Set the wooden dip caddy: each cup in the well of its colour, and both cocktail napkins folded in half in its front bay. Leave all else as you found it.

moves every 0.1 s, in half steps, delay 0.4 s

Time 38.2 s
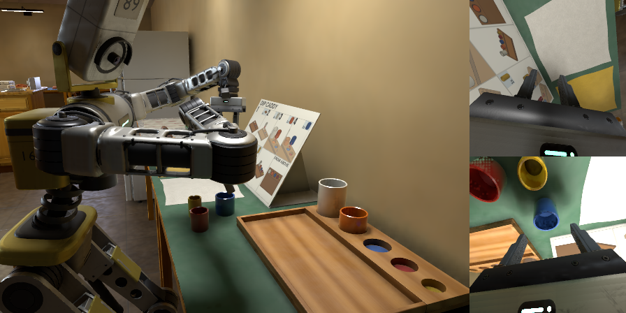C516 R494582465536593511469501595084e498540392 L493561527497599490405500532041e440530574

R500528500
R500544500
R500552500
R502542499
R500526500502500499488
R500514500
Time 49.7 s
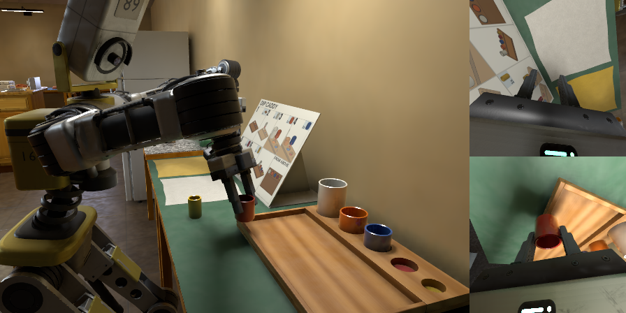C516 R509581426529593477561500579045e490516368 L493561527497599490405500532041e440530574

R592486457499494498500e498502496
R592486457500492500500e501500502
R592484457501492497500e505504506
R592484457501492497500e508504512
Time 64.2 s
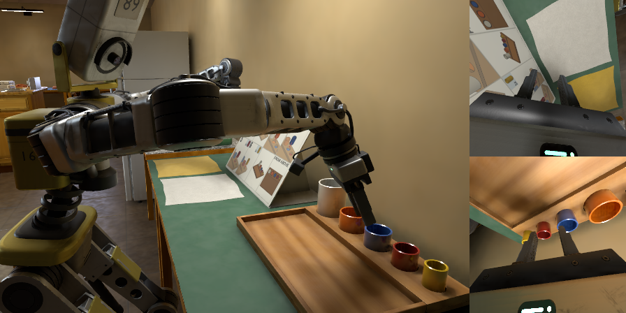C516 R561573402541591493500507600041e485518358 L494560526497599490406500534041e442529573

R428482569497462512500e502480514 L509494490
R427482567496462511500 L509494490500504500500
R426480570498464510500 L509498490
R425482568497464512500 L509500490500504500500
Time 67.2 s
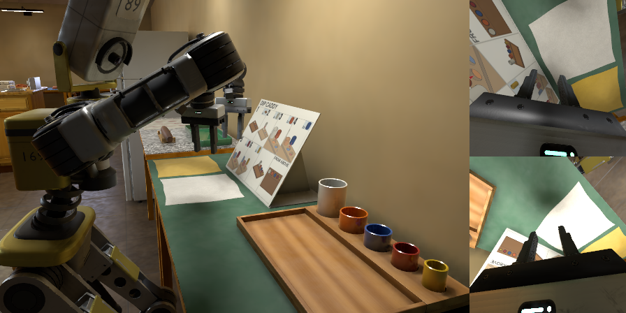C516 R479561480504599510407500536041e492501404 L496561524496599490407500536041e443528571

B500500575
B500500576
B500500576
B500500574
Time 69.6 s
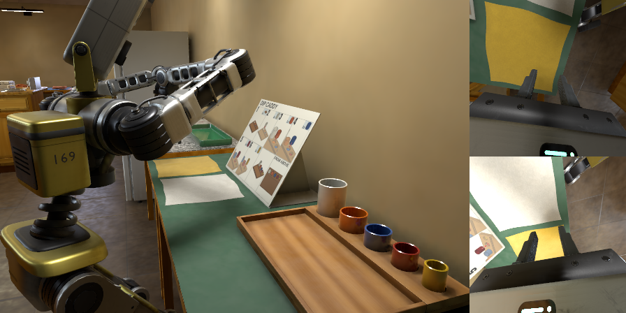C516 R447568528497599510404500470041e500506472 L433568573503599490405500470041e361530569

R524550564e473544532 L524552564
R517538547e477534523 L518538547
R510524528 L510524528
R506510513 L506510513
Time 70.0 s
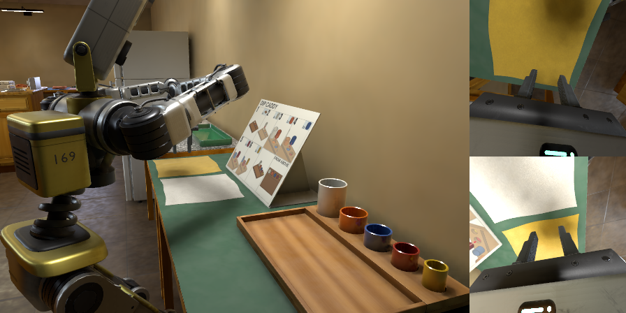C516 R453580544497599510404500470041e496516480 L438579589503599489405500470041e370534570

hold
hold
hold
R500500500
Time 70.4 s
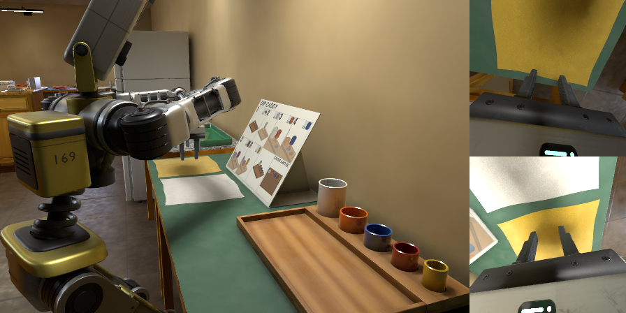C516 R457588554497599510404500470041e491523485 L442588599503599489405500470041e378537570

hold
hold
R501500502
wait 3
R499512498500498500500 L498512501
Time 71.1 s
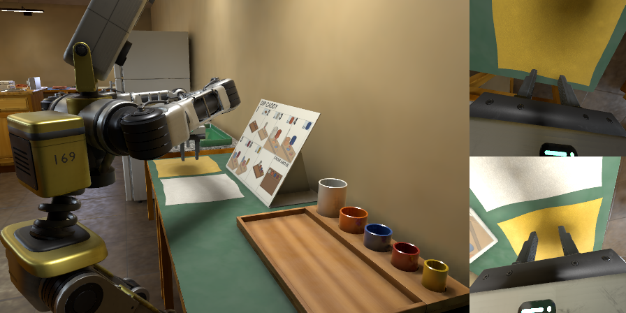C516 R457589555497599510404500470041e491523485 L443588600503599490405500470041e378538570

R499526498 L498526501500498500500
R500540500 L498540501
R498546501 L498548501
R498542501 L498542501
R498530501 L498530501
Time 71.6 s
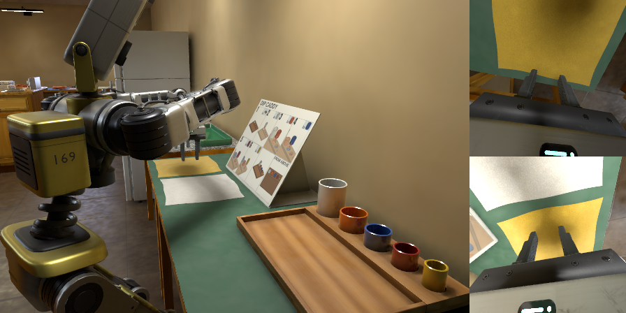C516 R457589555497599510405500470041e491524485 L442589600503599490405500470041e378538570

R500520500 L500520500
R500514500 L500514500
R500508500
R500508500498500501490 L500506500500500500490
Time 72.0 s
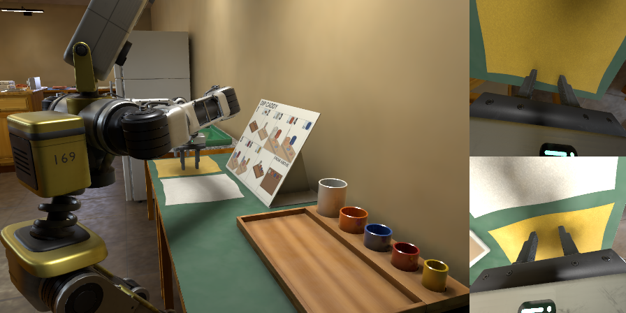C516 R457598555497599510405500470041e491529486 L442598600503599490405500469041e377542570

R500506500498500501490 L502506499500500500490
R500506500500500500490 L502504499500500500490
R500504500500500500490 L502504499500500500490
R500504500500500500490 L502504499500500500490
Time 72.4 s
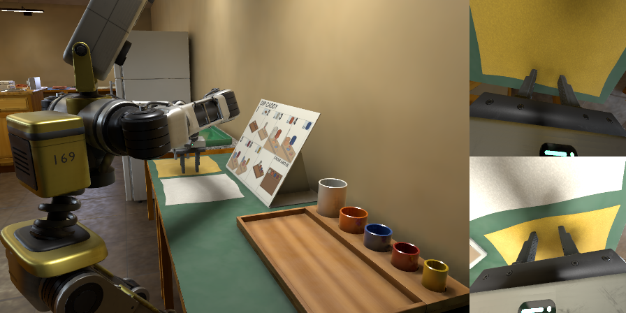C516 R457601555497599511405500470041e491531487 L442601600503599490405500469041e377543570

R500504500500500500490 L500504500500500500490
R500504500500500500490 L500504500498500501492
L498504501498500501493
hold
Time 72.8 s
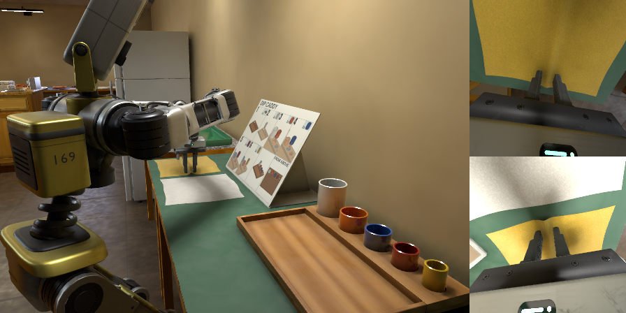C516 R457601555497599510405500470022e491531487 L442601600503600491405500469022e377543570

R500504500500500500492 L498504501500500500495
R502504499500500500494e497494503
R502504499498500501494
hold
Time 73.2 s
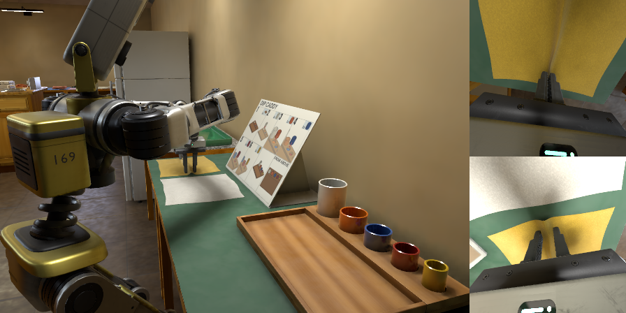C516 R456601555497599510405500470016e491531487 L442601600503599490405500469003e378543570

R500504500499500498495
hold
hold
R500490500 L498488501
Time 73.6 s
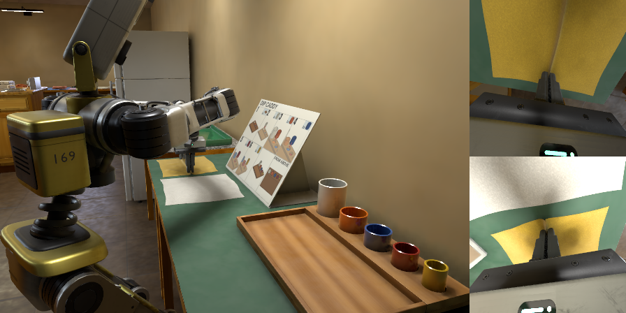C516 R457601555496599510405500470003e491530487 L442601600504599490405500469002e378543570

R500472500 L498470501
R500444500 L500444500
R501424497 L500424500
R499416498 L500416500
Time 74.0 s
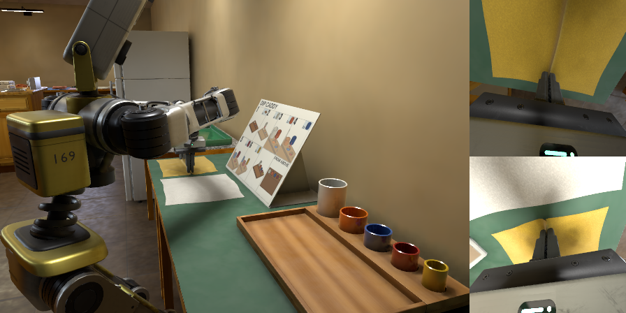C516 R457601555497599510405500470002e490530487 L442601600504599490405500469002e378543570

R500416500e494454492 L500416500
R503416497e495454489 L500416496
R506418489498498501500e501458487 L503418488
R517428469498494501500 L509428465500496500500
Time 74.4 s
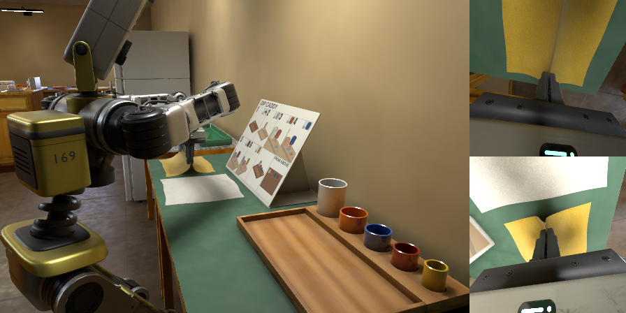C516 R457590555497599510405500470002e491525486 L442590600503599490405500469002e377538570

R528442446500490500500 L513442442500490500500
R538464424500488500500 L518464418500486500500
R544484412500486500500 L523484404500486500500e491490500
R547494409498484501500e569488423 L524496397498486501500e497492499
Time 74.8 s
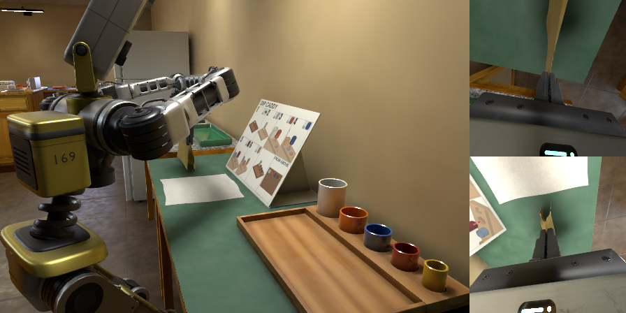C516 R457572554497599510405500469002e490515483 L442571599503599490405500469002e378531570

R547498409498484501500e563492420 L524498397498484501500
R547498409498484501500e557500418 L524498395498484501500
R546496407497484499500e552504416 L525498395498484501500
R546496407497486499500e546506412 L525498395500484500500
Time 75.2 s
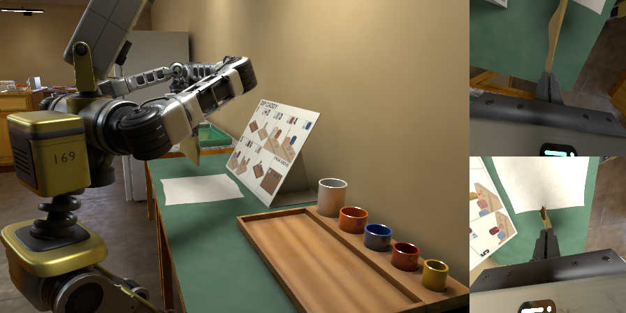C516 R465563539496599511408501461002e504509471 L446563582504600491408501461002e376527570

R547498409498486501500e540510408 L525498395499484498500
R546498412498484501500 L525498399497486499500
R541496420497486499500 L524496406498486501500
R530496441499490498500 L518498426500488500500
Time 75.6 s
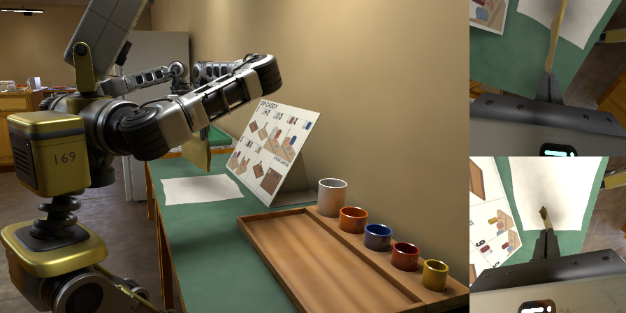C516 R475562518495599510413500450002e517509452 L451562560505600491413500450002e379526569

R520498461499494498500 L512500453
R510500483 L505502478498498501500
R503500497498498501500
R500500500
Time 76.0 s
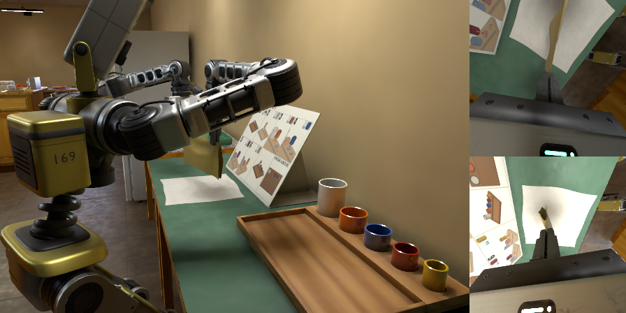C516 R485561499494599509419500441002e524512432 L456561538506599492419500441002e387523567

hold
hold
B497500496
B488500485
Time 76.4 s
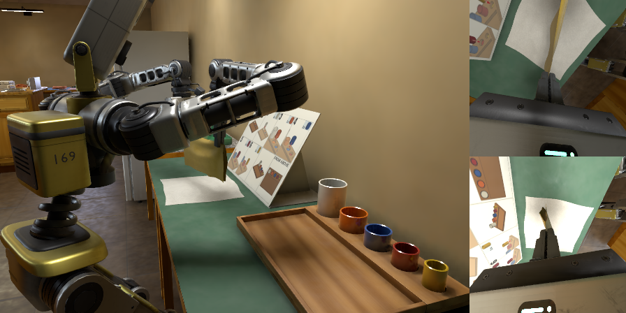C516 R487561494494599508421500438002e525513427 L458561531506599492421500439002e391522566

B474501469
L500496496 B461502453
R500498496 B452502441
B447503435
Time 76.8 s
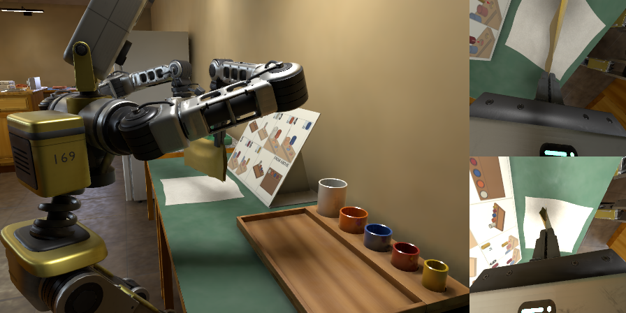C516 R487561494493599508421500438002e525513426 L458561531506599492421500439002e391522566

R499500498 B446503434
B450503439
B459502449
L501502502 B471502463
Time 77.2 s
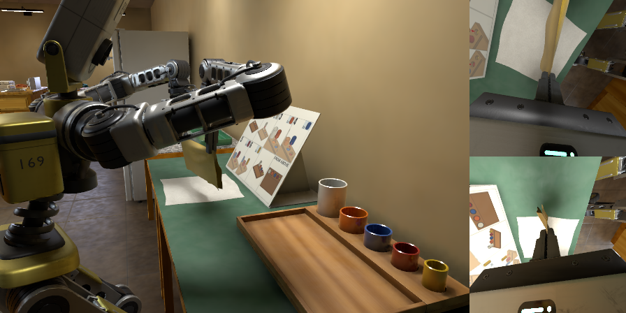C516 R482561472494599509414500449002e510514400 L458561513505599491413500450002e396522556

B484501480
L502502504 B499500490
R502502504 L502502504 B514499484
R503502503 B527499468
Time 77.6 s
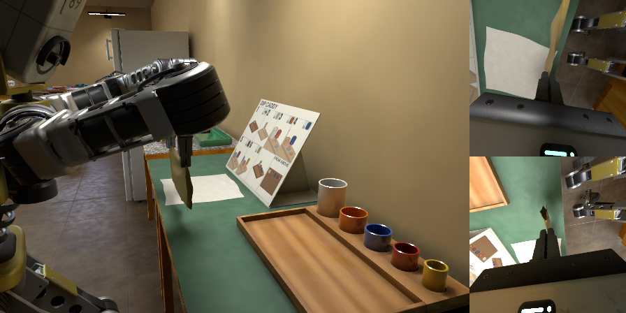C516 R468561442496599510406500466002e483514366 L452561487503599491406500467002e400522541

B538499452
B545498441
R502500499 L502500499 B549497435
R501500497 L501500497 B549497435
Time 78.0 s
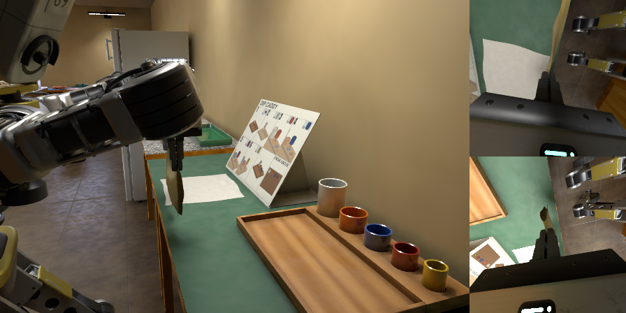C516 R467561436497599510404500471002e478513360 L453561482503599490404500472002e404522539

R499500498500502500500 B545497440
B537498451
B527499465
L498498501499500498500 B514499482
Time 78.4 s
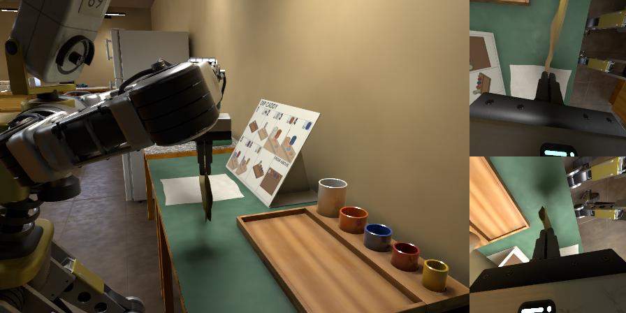C516 R486561428499599510401500488002e483514350 L480561475501599490401500488002e440522539

hold
R498498501499498498500 L496498502
hold
R503500501500500500500
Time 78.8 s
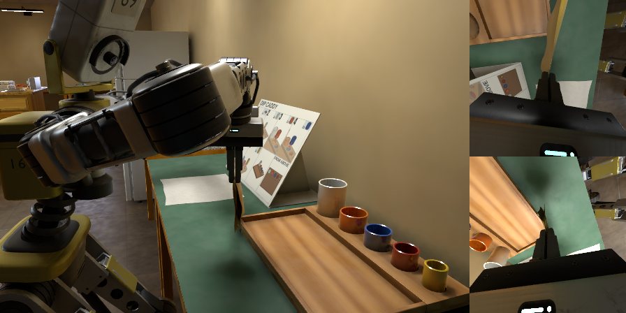C516 R500561417500599510400500504002e486514341 L502561464499599490400499504002e473522534

hold
hold
hold
hold
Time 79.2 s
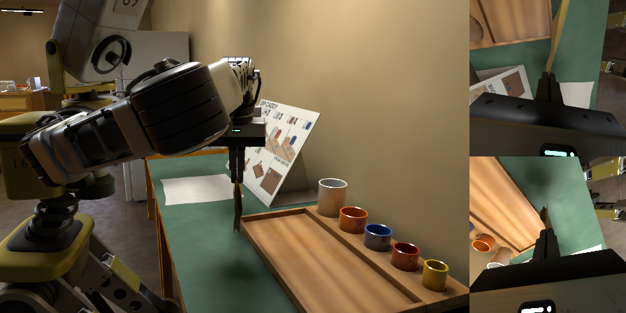C516 R501561416501599510400500504002e486513340 L502561464500599489400500504002e474522534

hold
R504500485500496500500 L500500485500496500500
R511502465500492500500 L498502466500490500500
R517504435500486500500 L496502436500486500500
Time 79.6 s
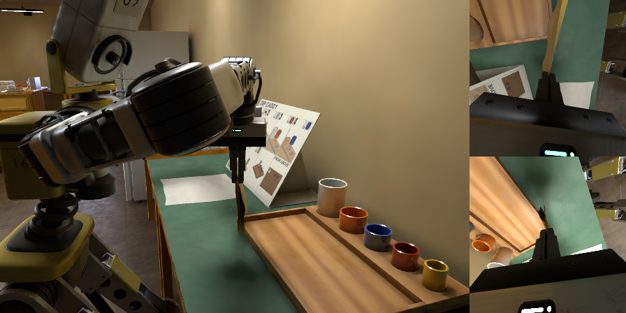C516 R501561416501599510400500504002e486513340 L503561464500599489400500504002e474522534

R523504413500482500500 L496502412500482500500
R529504402500480500500 L497504399502480499500
R530504399498480501500 L495504395500480500500
R530504399498480501500e449520455 L495504395500480500500
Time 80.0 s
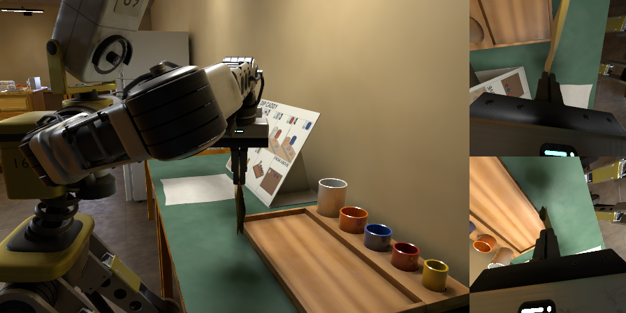C516 R502561413500599510400500501002e485515338 L503561460500599489400500501002e476522531

R530506399500478500500 L495506395499478498500
R529508404500478500500 L496508397499480498500
R531514416497482499500 L501514408498482501500
R531530447497488499500 L512530442498488501500
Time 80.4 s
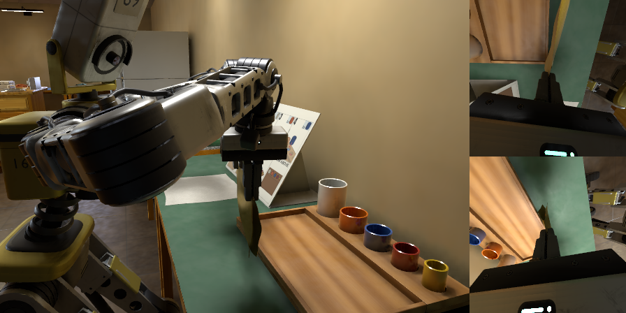C516 R508562393498599511401500487002e475522325 L502562440501600490401500486002e483519514

R530546480 L523546479499494498500
R539550504500498500500 L538550503
R550544515 L550544515
R564532522e548492534 L565532524
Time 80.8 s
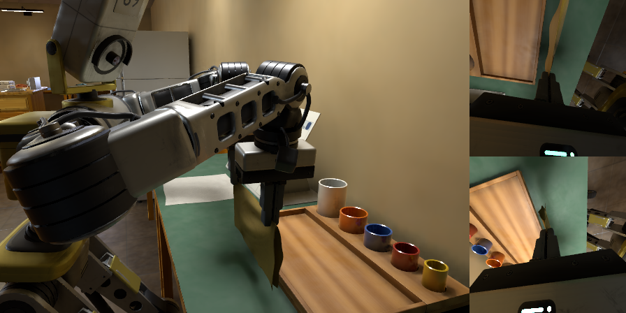C516 R515564372497599510404500472002e466526318 L501564417503600491404500472002e486518493

R575524526 L573524527
R572524525 L572526525
R566530521499500498500 L567530523
R559534520 L559534520
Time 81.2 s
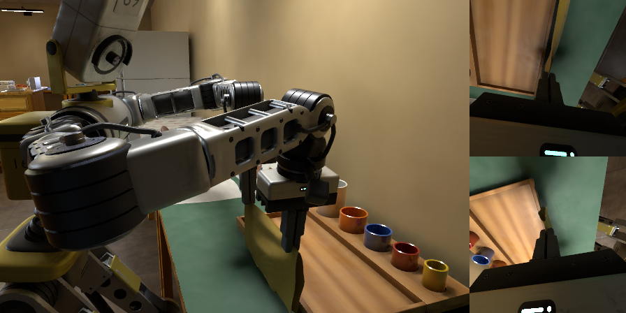C516 R523574371496599510405499469002e470529320 L508574416503599491405500469002e487523490

R552536518 L551538517
R546540515 L546540515
R546544515 L544542515
R544544515 L544544515
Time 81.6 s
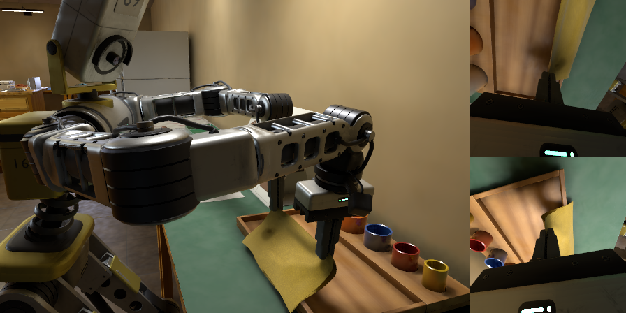C516 R539580376496599510405499469002e481528330 L524580421503599490405500469002e488528490

R543542514 L543542514
R535534511 L535534511
R526526510 L528526509
R515514504 L516514506
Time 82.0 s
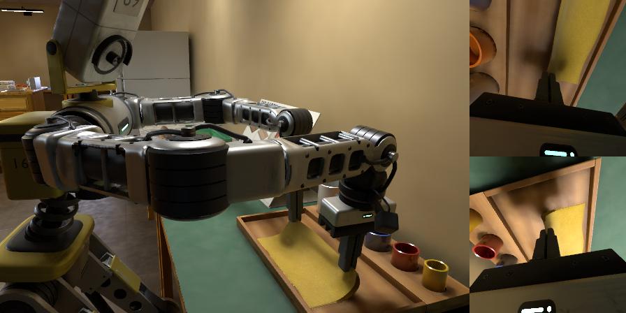C516 R549589379496599510405499469002e489532338 L534589425503599491405500469002e488533487

R504504500500500500518 L505504502500498500518
R500500500 L500500500
hold
hold
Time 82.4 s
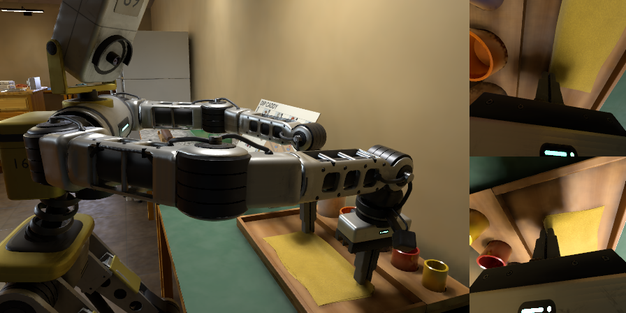C516 R557596382496599510405499469002e494535346 L542596427503599490405500469002e488538481

hold
hold
hold
hold
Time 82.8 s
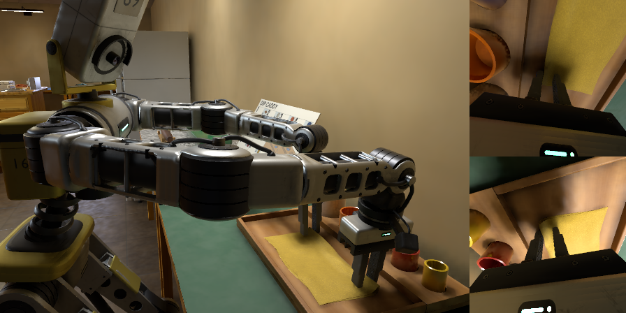C516 R558597382496599510405499469020e495536347 L543597427503599490405500468020e487538481

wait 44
R499482498e497486497 L500484500
R496462500e498476496 L496462500
R488434508e491468491 L488434508
R478420519e491466489 L478420519
R460434542e487470486 L461434541
R443464563500500500500e490482487 L444464562500502500500
R432482574e491484491 L433482576
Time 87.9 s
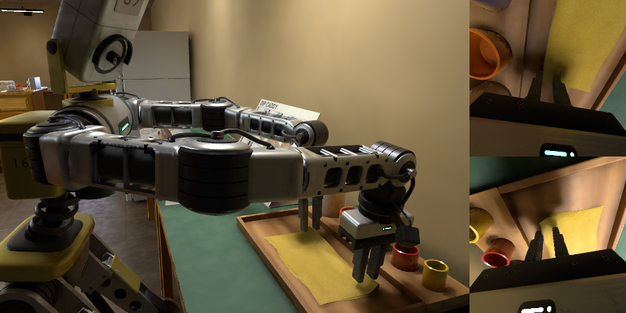C516 R557593382496599510405500469020e494533346 L543593427503599490405500468020e488536481

R428488580 L428488580
R428492584 L428492584
R429494586500502500521 L429496586499502503521
R431496585 L430498588
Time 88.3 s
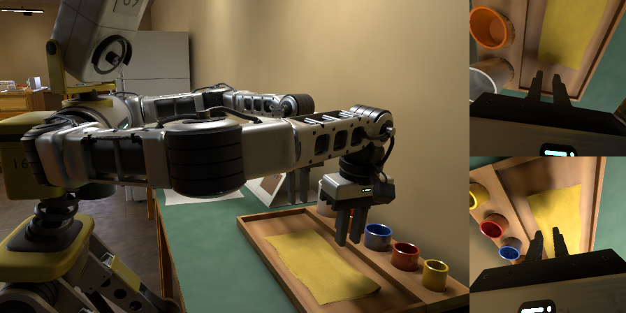C516 R549580391497599510405500469020e492527344 L535580436504599490405501469020e488528498

R432498587e517488534 L432500589e446496594
R435502590e519486544 L435504590
R437506589e523488556 L436506592501502502500
R438508591501502502500 L438508593
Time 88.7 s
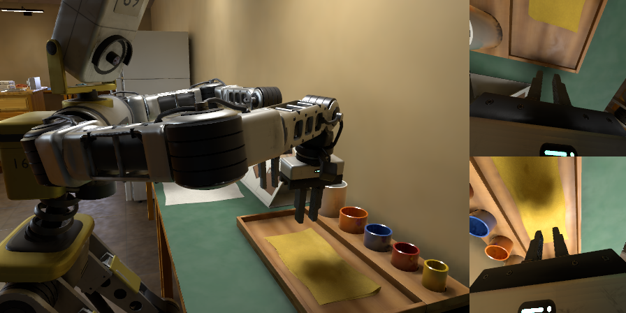C516 R533578409497600509405500470027e493525345 L519578454504599490405501470020e482527522

R438506591 L440510592
R438506591 L438510593
R438508591e515492579 L438508593
R438508593e511492583 L440508592501502502500
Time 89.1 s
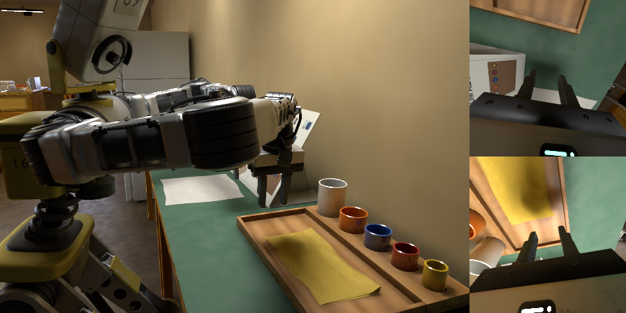C516 R519578428497600509405500470041e497522355 L505578473504599490404501470041e468527543

R440508592e506496587 L440510592
R440508592502502499500e500498590 L440510592
R438508591e494500595 L438508593
R438508591e487498593 L438508593
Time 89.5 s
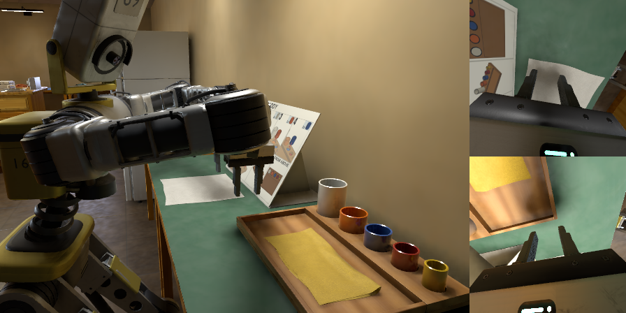C516 R505580448497600509404500471041e501521371 L492580494504599490404500471041e448530558

R438508591 L440508592503502501500
R441510588501502502500 L441510590
R443514584 L445514583
R461522559 L463524560500500500500
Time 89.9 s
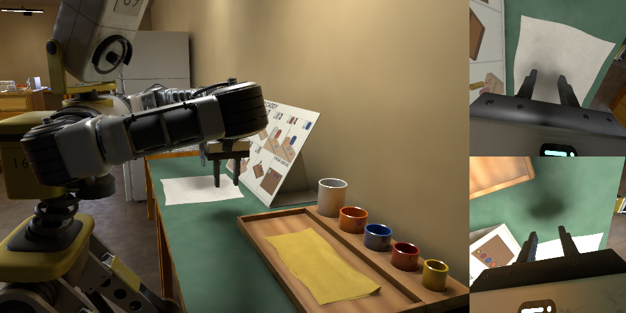C516 R492582468497599510404500472041e501520392 L478581514503599490404500472041e422534567

R482530528 L483532530
R497524508 L495524509
hold
hold
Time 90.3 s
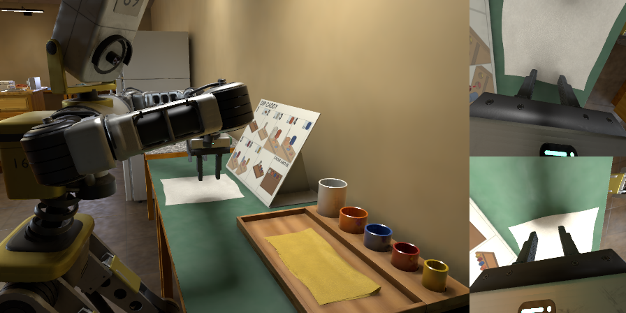C516 R479584488497599509404499473041e496522412 L466584533503599490404500472041e397537565

hold
R502512499 L501512497
R500526500e499504503 L499524498
R500540500 L500540500
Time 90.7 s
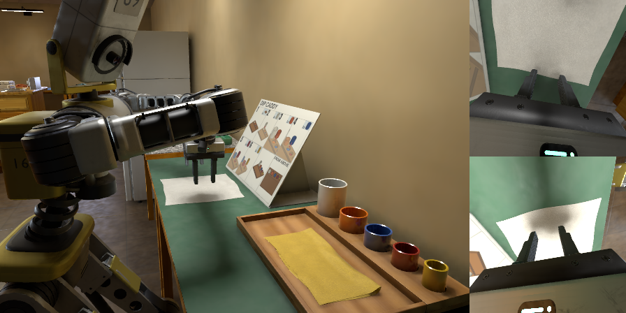C516 R476589492497599510404499473041e494525416 L463588537503599490404500473041e393537564

R499546498 L500548500500502500500
R499542498 L500542500
R500530500 L500528500500500500500
R500520500 L500520500
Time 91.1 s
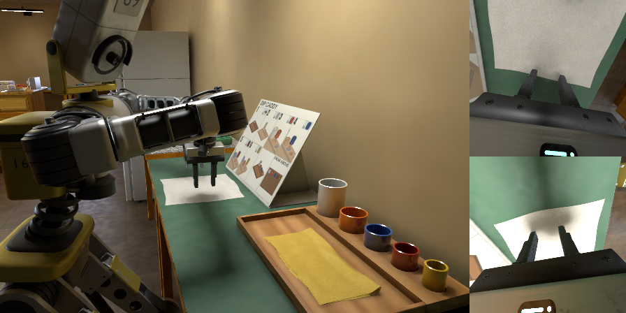C516 R476592492497599510404500473041e494525417 L463592537503599490404500473041e393537564

R500514500 L500514500
hold
R500506500500500500490 L500506500500500500490
R500506500500500500490 L500504500500500500490
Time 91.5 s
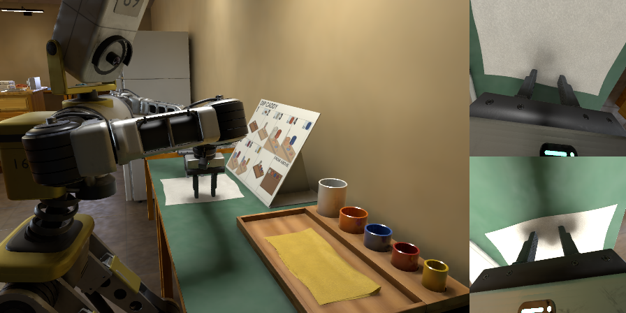C516 R476600491497599510404499473041e495530417 L463600537503599490404500473041e393537564

R500504500500500500490 L501502502500500500490
R500504500500500500490 L501502502500500500490
R500504500500500500490 L501502502500500500490
R500504500500500500490 L500502500500500500490
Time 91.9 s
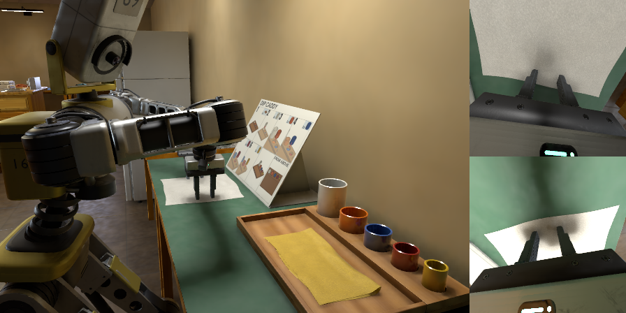C516 R476601491497599510404500473032e495530417 L463601537503599490404500473032e394537564

R502504499498500501491 L500502500500500500490
R502504499498500501493 L498504501498500501493
L498504501498500501495
R497504499500500500500
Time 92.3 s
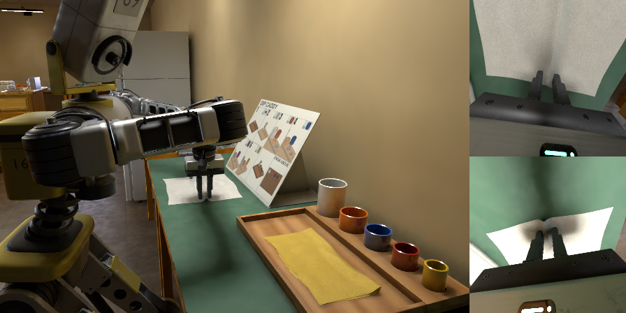C516 R476601491497599511404500473014e495530417 L463601537503599490404500473013e394537564

hold
R500504500
hold
R500502500 L500500500
